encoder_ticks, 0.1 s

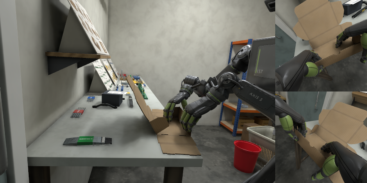R joints 28 29 -41 112 36 -64 36, 466 -44 867, -3 34 -94, 94 33 9, 90, tips 15 -6 125, 21 99 125, 4 99 125, -13 101 122, -27 98 106. L joints 38 33 -53 120 26 -85 65, 449 82 883, -3 -20 -98, -100 0 4, 1, tips 15 -53 121, 21 -70 124, 4 -69 125, -12 -69 121, -27 -70 109. Torso joints 435. Base. Camera 722 729 1144, -7 -98 -19, -100 6 5
2366,2382,1576,3317,2452,1315,2458,90,15,-6,125,21,99,125,4,99,125,-13,101,122,-27,98,106,2481,2429,1446,3408,2347,1078,2793,1,15,-53,121,21,-70,124,4,-69,125,-12,-69,121,-27,-70,109,435,0,0,2048

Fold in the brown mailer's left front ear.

2370,2379,1570,3294,2479,1303,2450,90,15,-6,124,21,99,125,4,99,125,-13,99,122,-27,100,105,2483,2431,1451,3409,2358,1075,2791,0,20,-76,108,21,-58,121,4,-54,119,-12,-65,120,-27,-71,109,435,0,0,2048
